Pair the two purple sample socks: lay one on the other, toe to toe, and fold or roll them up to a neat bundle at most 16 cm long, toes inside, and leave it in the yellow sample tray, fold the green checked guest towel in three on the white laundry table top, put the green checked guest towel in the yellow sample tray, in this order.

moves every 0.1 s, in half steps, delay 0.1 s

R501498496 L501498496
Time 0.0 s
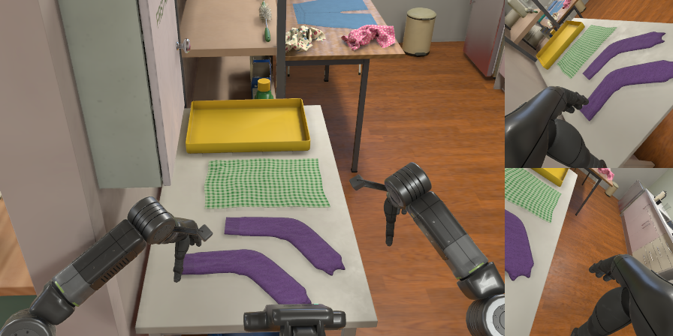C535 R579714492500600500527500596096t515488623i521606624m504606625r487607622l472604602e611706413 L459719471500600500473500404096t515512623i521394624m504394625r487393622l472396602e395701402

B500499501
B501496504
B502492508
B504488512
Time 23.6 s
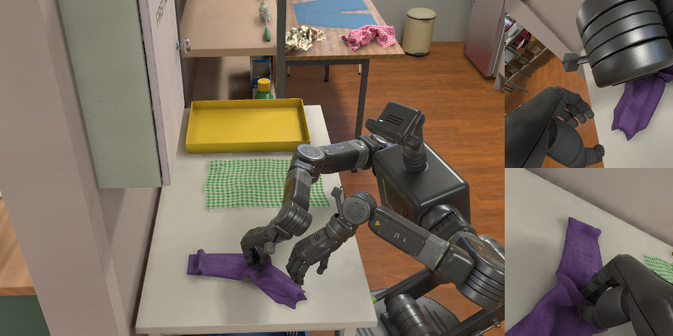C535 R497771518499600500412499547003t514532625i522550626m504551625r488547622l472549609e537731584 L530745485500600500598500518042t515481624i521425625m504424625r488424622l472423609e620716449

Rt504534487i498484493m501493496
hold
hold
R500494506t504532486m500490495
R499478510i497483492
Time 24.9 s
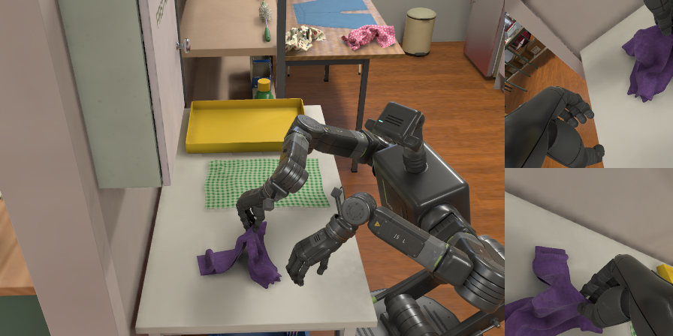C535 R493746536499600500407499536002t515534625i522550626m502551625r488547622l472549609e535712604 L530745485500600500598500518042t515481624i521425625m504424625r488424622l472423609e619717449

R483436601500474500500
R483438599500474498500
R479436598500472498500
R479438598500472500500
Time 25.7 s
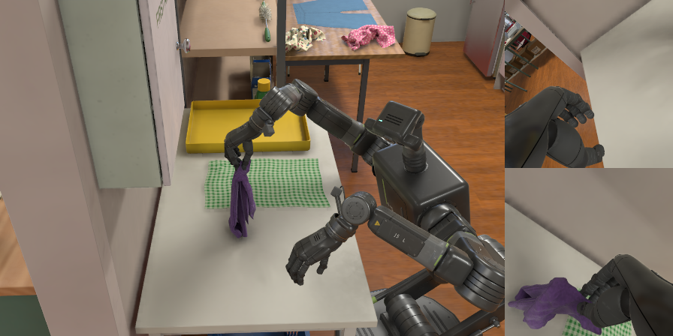C535 R485719578500600500400500497002t516534625i522551626m502551625r488547622l472549609e536705644 L530745485500600500598500518042t515481624i521425625m504424625r488424622l472423609e620717448

R482438595500474500500
R484446589500476500500
R489456569500482500500
R492470548500488500500
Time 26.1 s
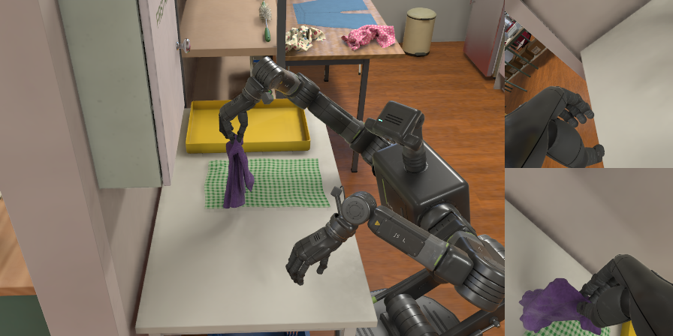C535 R482710593500600500401500483002t516534625i522551626m502550625r488547622l472549609e539706655 L530745485500600500598500518042t515481624i521425625m504424625r488424622l472423609e620717448

R497484522500494500500
R500494508
hold
hold
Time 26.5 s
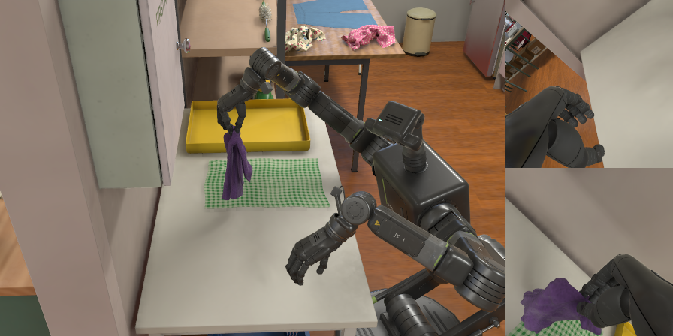C535 R482708596500600500402500480002t516534625i522551626m502550625r488547622l472549609e539706656 L530745485500600500598500518042t515481624i521425625m504424625r488424622l472423609e620717448

hold
hold
hold
B500494496
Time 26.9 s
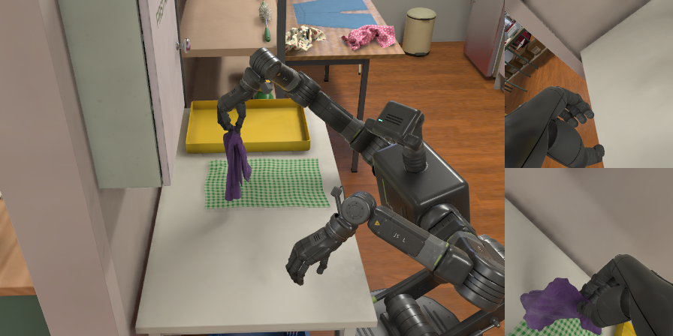C535 R482708596500600500402500480002t516534625i522551626m502550625r488547622l472549609e539706656 L530745485500600500598500518042t515481624i521425625m504424625r488424622l472423609e620717448

B499484487
B497470476
B496457465
B495446457
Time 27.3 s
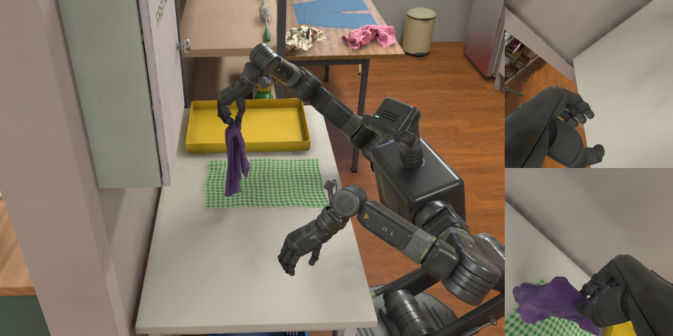C535 R481708615500600500401500487002t516534625i522551626m502550625r488547622l472549609e542706673 L523745501500600500599500512042t515481624i521425625m504424625r488424622l472423609e609716461

B493439451
B492436448
B492436447
B493439449
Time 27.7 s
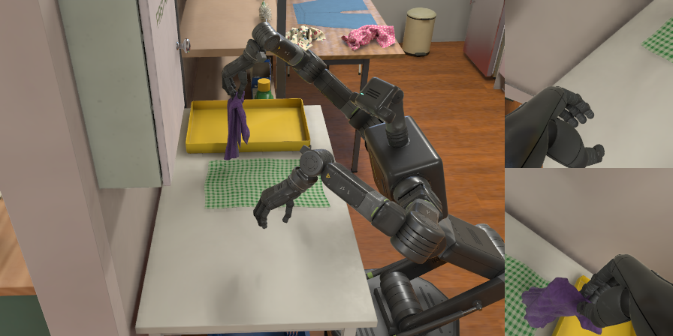C535 R484708666500600499400500501002t516534625i522551626m502550625r488547622l472549609e553706712 L509744547500600500600500497042t515481624i521425625m504424625r488424622l472423609e589717492

B494444453
B495453461
B497464470
B498476481
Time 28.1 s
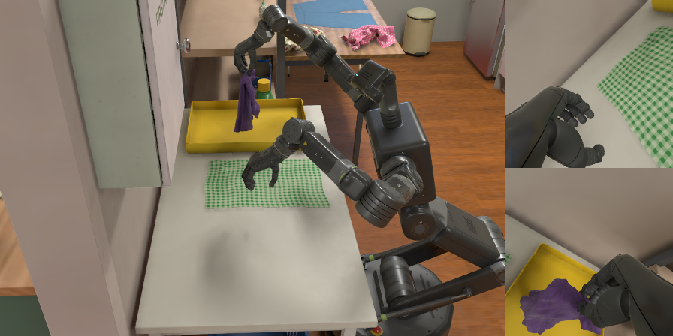C535 R492709704500600499401500513002t516534625i522551626m502550625r488547622l472549609e566706741 L503744583500600499599500486042t515481624i521425625m504424625r488424622l472423609e575717519

B499490492
hold
hold
hold
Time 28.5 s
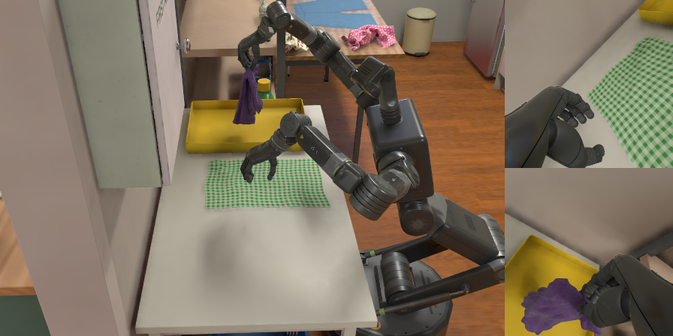C535 R493708706500600500401500514002t516534625i522551626m502550625r488547622l472549609e567706744 L502745585500600500599500484042t515481624i521425625m504424625r488424622l472423609e574717522

hold
hold
hold
hold
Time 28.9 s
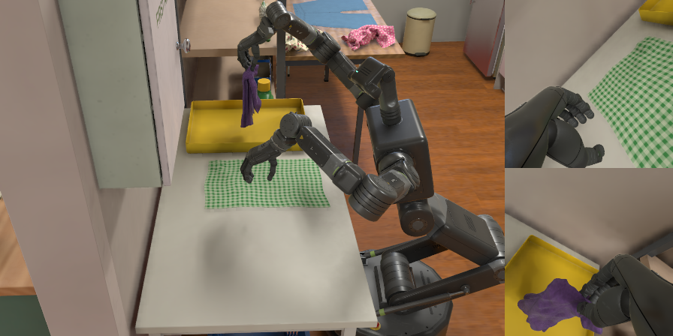C535 R493709708500600500401500514002t516534625i522551626m502550625r488547622l472549609e568706745 L502745587500600500599500484042t515481624i521425625m504424625r488424622l472423609e574717522

hold
hold
hold
R490504506500496500500
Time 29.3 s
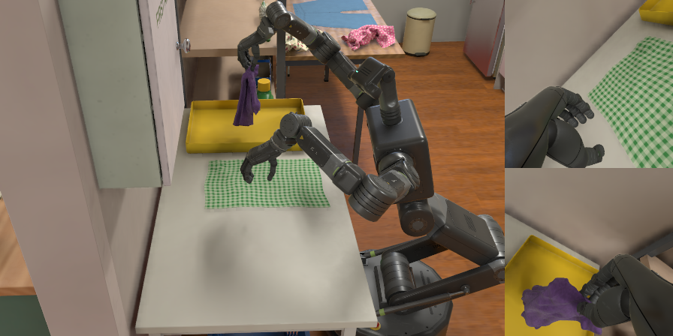C535 R493708707500600500401500514002t516534625i522551626m502550625r488547622l472549609e568706745 L502745586500600500599500484042t515481624i521425625m504424625r488424622l472423609e574717522

R477510511500492500500
R457522516500488500500
R441530520500484500500
R431538522500482500500
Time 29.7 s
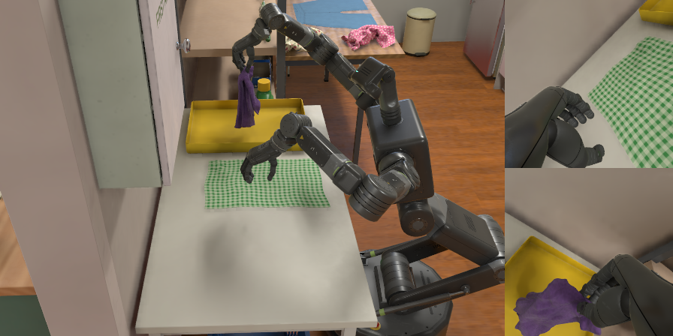C535 R485713710500600500400500507002t516534625i522551626m502550625r488547622l472549609e564709744 L502745586500600500599500484042t515481624i521425625m504424625r488424622l472423609e574717522

R429542521500484502500
R433546514501490504500
R438548507500494506500
R442550502500498508500
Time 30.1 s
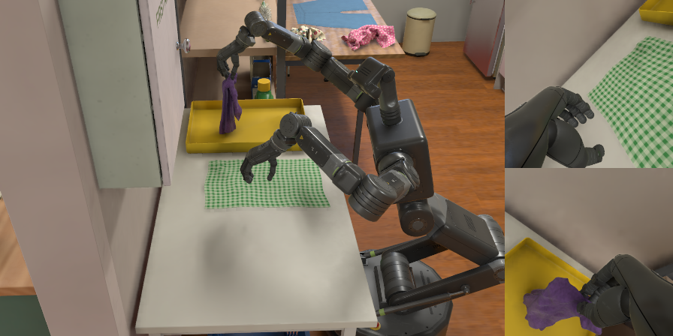C535 R471722713499600500400499498002t516534625i522551626m502550625r488547622l472549609e558714740 L502745586500600500599500484042t515481624i521425625m504424625r488424622l472423609e574717522

R444552500499500510500
R446552501499502510500
R446552503499502510500
R446554503499502512500
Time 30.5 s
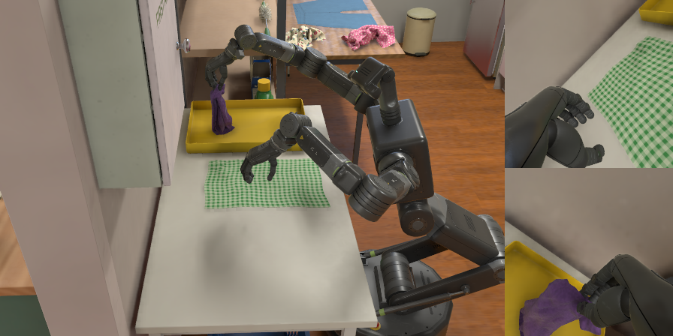C535 R459733713492600500400492499002t516534625i522551626m502550625r488547622l472549609e554720739 L502745586500600500599500484042t515481624i521425625m504424625r488424622l472423609e574717522

R446554501501502513500
R452550500501502513500
R461546498499504510500
R486538497499508510500
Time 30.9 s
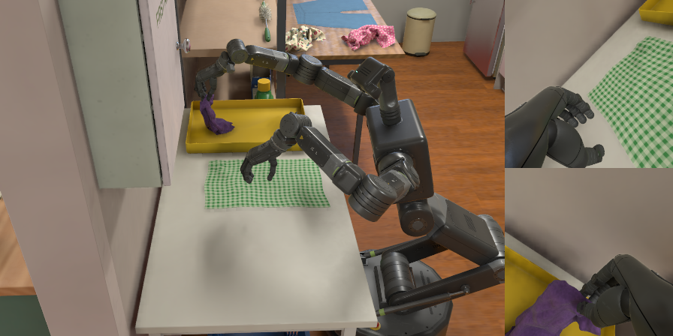C535 R448745713484599500401484501002t516534625i523551626m502551625r488547622l472549609e550726737 L502745586500600500599500484042t515481624i521425625m504424625r488424622l472423609e574717522

R514526493499510510500
R544516490501512513500
R563514487500514515500
R570520483500514515500
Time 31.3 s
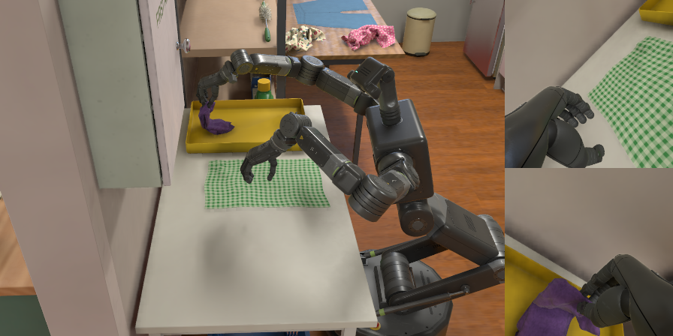C535 R454748711477597502403477508002t516534625i523551626m502551625r488547622l472549609e556729746 L502744586500600500599500484042t515481624i521425625m504424625r488424622l472423609e574717522

R569528480500514515500
R561540478502514517500
R557546479503516519500
R545550485504514517500
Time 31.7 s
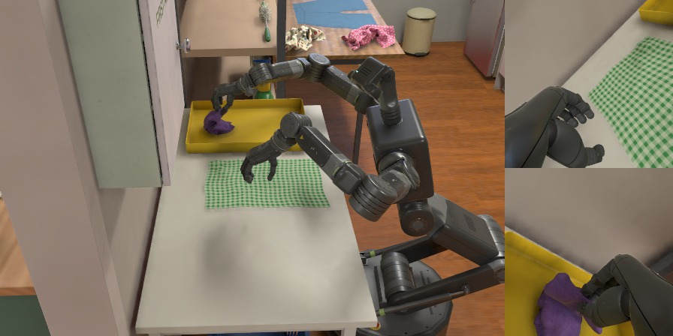C535 R466756707465593507408464518001t516535625i523551626m502551625r488547622l472549609e562732755 L502745586500600500599500484042t515481624i521425625m504424625r488424622l472423609e574717522

R534548488502510515500
R521538491501504511500
R514524495500502506500
R507510498501500502500
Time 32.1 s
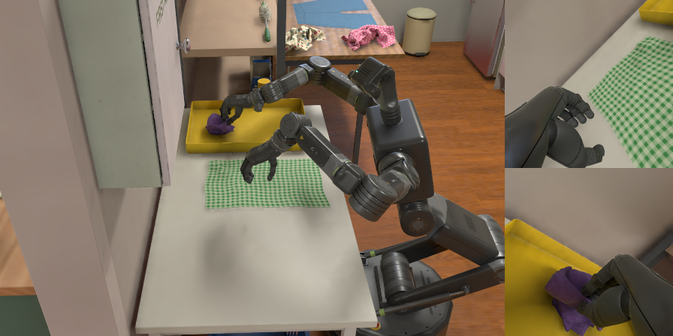C535 R471764705457590510413456521001t516535625i523551626m502551625r488547622l472549609e563736757 L502745586500600500599500484042t515481624i521425625m504424625r488424622l472423609e574717522

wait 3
R502498500
hold
hold
R508494502e505492503
R516490504
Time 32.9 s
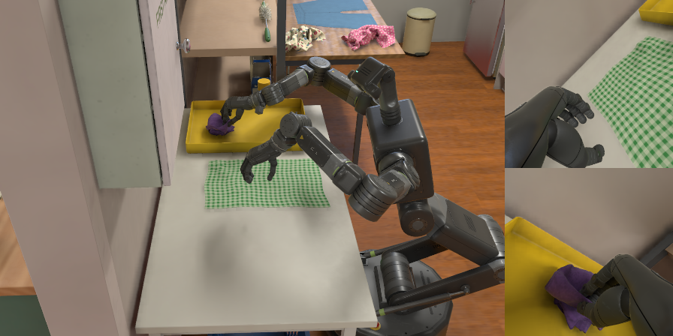C535 R471764705458590510412456521001t516535625i523551626m502551625r488547622l472549609e563736758 L502745586500600500599500484042t515481624i521425625m504424625r488424622l472423609e574717522

R529484507
R542482513
R548490514
R544504513
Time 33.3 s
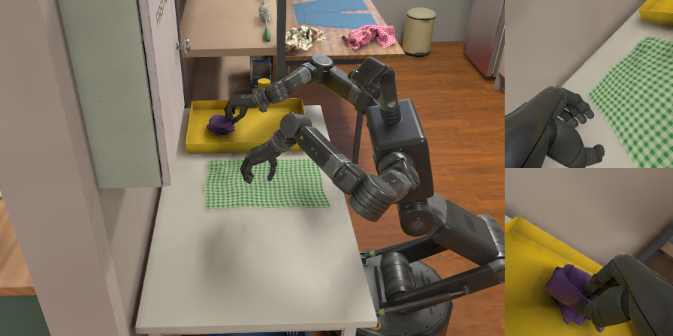C535 R477762707457590510413456521001t516535625i523551626m502551626r488547622l472549609e568735761 L502745586500600500599500484042t515481624i521425625m504424625r488424622l472423609e574717522

R533516508
R519520507
R510512502
R504504501
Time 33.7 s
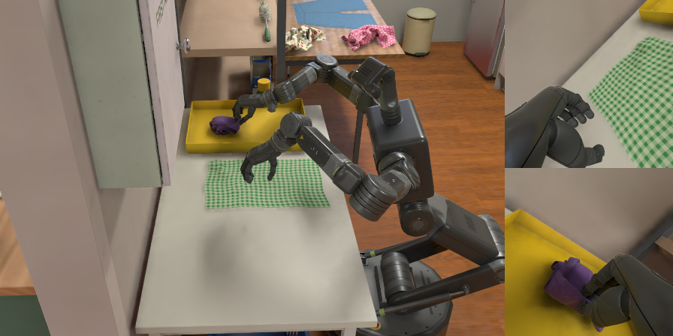C535 R482765709457590510413456521001t516535625i523551626m502551626r488547622l472549609e571736764 L502745586500600500599500484042t515481624i521425625m504424625r488424622l472423609e574717522

hold
hold
R502490500t503531487i497482492m502491496r500501500
R502482500t501520492i498492496m502499498r499507500l499506501
R502482500t500502498i499507499m501510499r499518502l499514501
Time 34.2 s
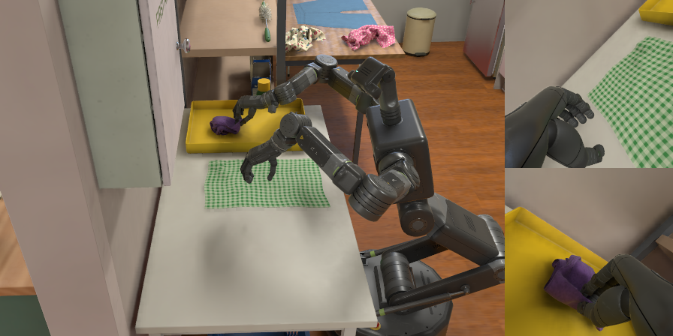C535 R483764709458590510412456521002t515535625i521552626m503552626r487549622l472551610e571736764 L502745586500600500599500484042t515481624i521425625m504424625r488424622l472423609e574717522

Rt500492499i500514499m501516500r500518500l499516500
Rt500490500i500515500m501513500l501513499
Rt500490501i500511500
Rt500497501i500503500m500502500l501504499
